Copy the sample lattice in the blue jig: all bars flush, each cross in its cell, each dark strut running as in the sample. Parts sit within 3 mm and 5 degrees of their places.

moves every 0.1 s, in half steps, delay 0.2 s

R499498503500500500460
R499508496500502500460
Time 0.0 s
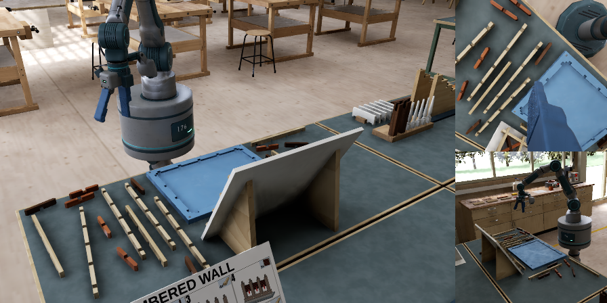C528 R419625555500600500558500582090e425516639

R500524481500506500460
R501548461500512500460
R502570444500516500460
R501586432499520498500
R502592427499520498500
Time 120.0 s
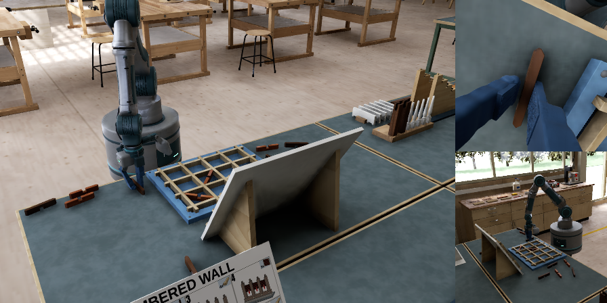C528 R420702568502600501580498560011e417549601

hold
hold
hold
R499496503
R501496504
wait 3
R499476503
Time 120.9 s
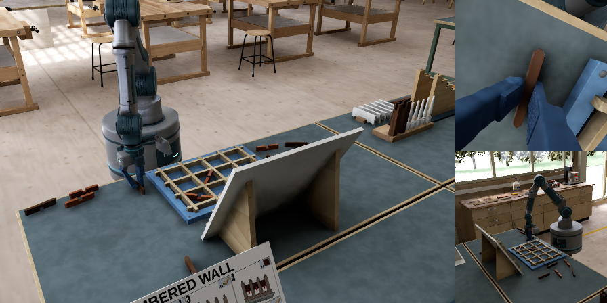C528 R421702568502600501580498560011e417548601

R501454502
R505438504
R518436505500496500500
R546448508500486500500
R579464511500476500500
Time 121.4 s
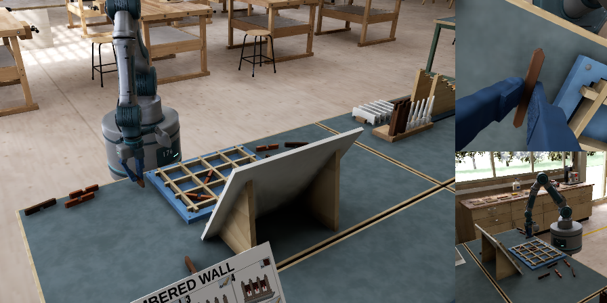C528 R422691568502600500579498561011e417542611

R602480514500468500500
R614490517500464500500
R617496519502464499500
R620498520501464497500
R619498518501464497500
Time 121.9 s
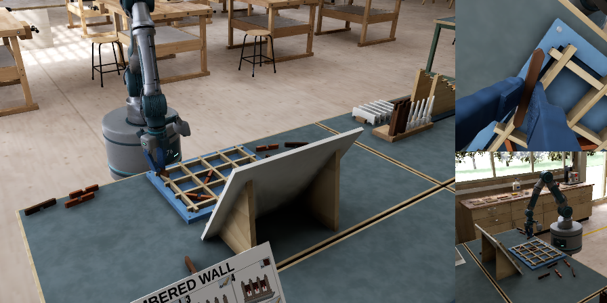C528 R448686572500600501559500580011e430540617

R617498519501464497500
R612500518501466497500
R606502517501468497500
R588504514501474497500
R564510511501480497500
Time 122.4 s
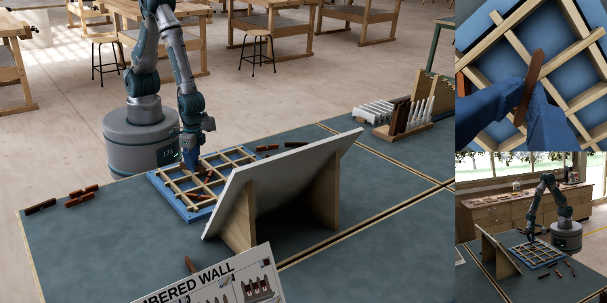C528 R477686576500600501532499595011e445543619

R535518506501488497500
R511524502
R500516500
hold
R499498503
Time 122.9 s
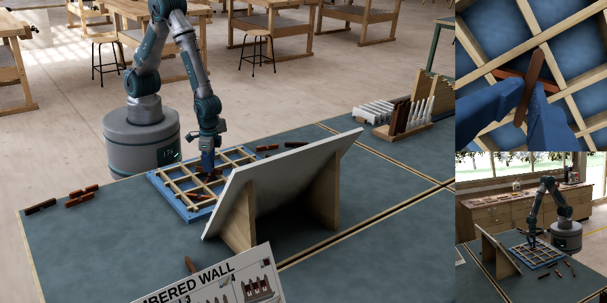C528 R486691577501600501522499597011e451547617

hold
hold
R500502500502500499500
R500506500
R500510500
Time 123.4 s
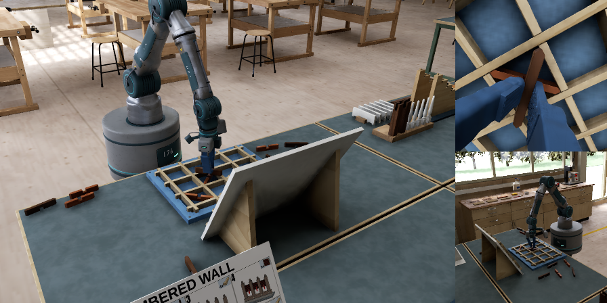C528 R486691577501600502523498597011e451547616

R498510501
R498510501500500500500
R499510503
R499508503
R499508503
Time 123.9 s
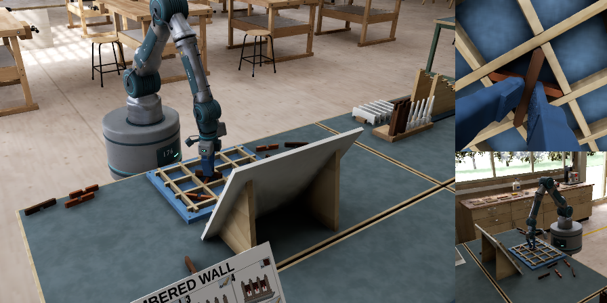C528 R487695577501600502523498597011e453549614

R498508501
R498510501
R500498500
R498498501
hold
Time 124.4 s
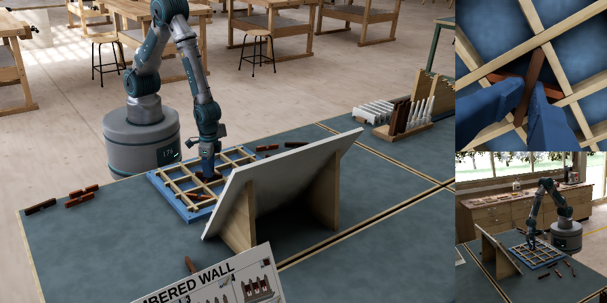C528 R487695577501600502523497597011e453550614

hold
hold
hold
R499498503500500500514
R499498503500500500506
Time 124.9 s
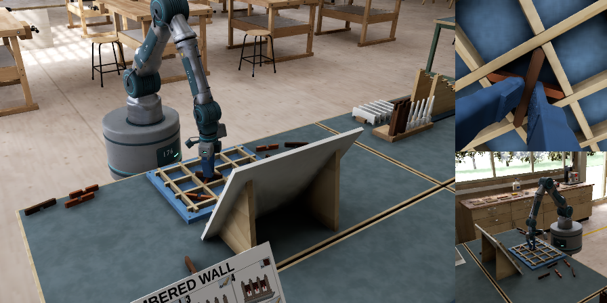C528 R487695577501600502523498597011e453550614

hold
hold
hold
hold
hold
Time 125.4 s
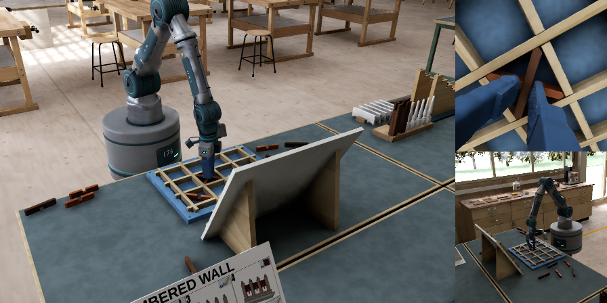C528 R487695577501600502523497597017e453550614

R499496503
R499490503
R499486503
R498486504
R499486503
R500486500
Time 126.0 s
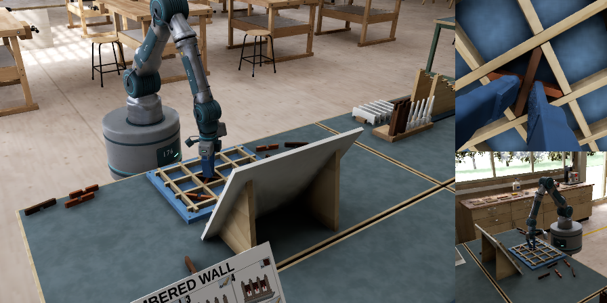C528 R487694577501600502523497597017e452549615

R499486498
R498488497498500501500
R497492495
R497496492497500499500
R496500491496500501500
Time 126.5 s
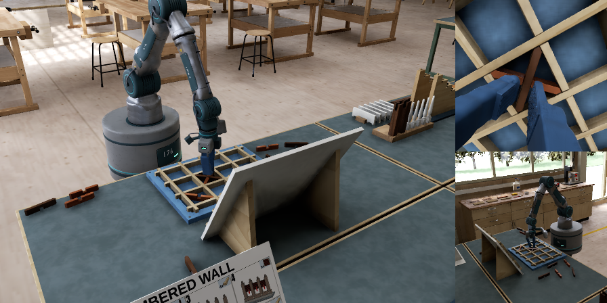C528 R486691576501600502523498597017e451547616

R496504493
R498506497
R498508501
R498510501
R499510503
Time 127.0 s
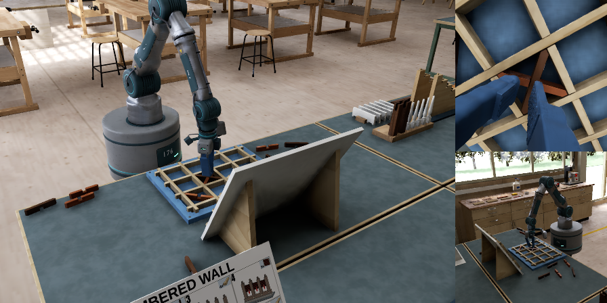C528 R486692574500600500523500597017e451548615

R499510503
R499510503
R498508501
R498504501
hold
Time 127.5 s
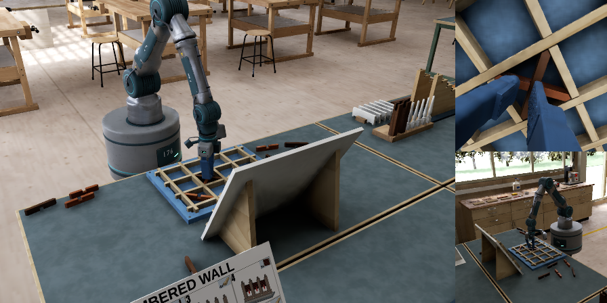C528 R486695574500600500523500597017e453550614

hold
R498484501
R493466500500498500507
R471458495500494500500
R441466490500488500500
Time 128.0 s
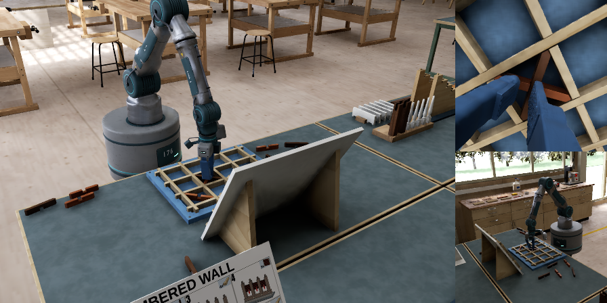C528 R486694574500600500522500597017e451548615

R413478483500480500500
R393488479500476500500
R384494475500474500500
R381498475499472503500
R379498476499472503500
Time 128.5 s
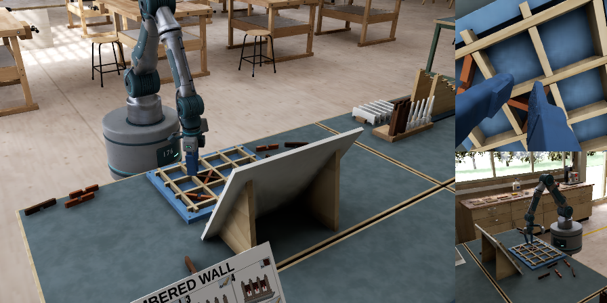C528 R466688570501600500507500600024e437543615

R379498476499474503500
R379498476499474503500
R381498475499472503500
R381498475499472503500
R379498476499474503500
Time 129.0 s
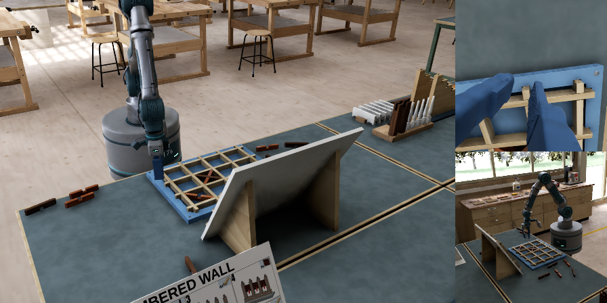C528 R435688563501600501482500598024e422542611

R378498474499474503500
R379498476499474503500
R381498475499472503500
R381498475501472504500
R383498474501474504500
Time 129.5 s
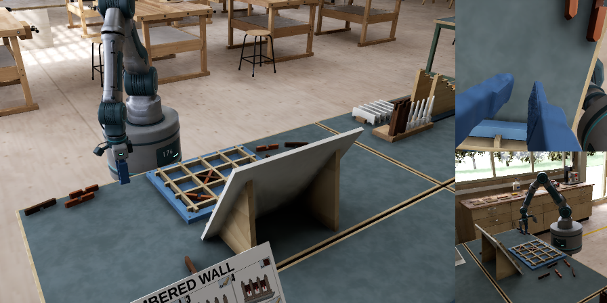C528 R404688556501600501459500591024e406544608

R389500477499476503500
R404504481499480503500
R423510484499484503500
R450516489499488503500
R473518496
